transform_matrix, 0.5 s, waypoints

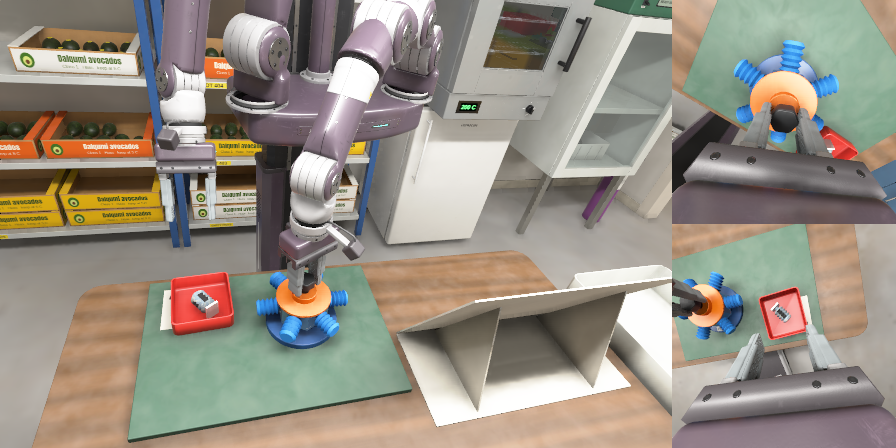R 253 -369 206, 40 -8 -91, -22 -98 -1, 60. L 397 -200 119, 0 0 -100, 31 -95 0, 36. Base. Camera 876 -432 656, -69 40 -60, 42 90 12
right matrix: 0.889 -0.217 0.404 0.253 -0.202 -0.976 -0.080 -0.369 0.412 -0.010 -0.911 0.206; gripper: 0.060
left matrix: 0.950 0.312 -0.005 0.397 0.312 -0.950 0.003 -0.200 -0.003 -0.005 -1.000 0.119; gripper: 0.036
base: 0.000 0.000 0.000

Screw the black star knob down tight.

right matrix: 0.889 -0.217 0.404 0.252 -0.202 -0.976 -0.080 -0.368 0.412 -0.010 -0.911 0.207
left matrix: 0.820 -0.573 0.004 0.397 -0.573 -0.820 -0.005 -0.200 0.006 0.002 -1.000 0.119; gripper: 0.000
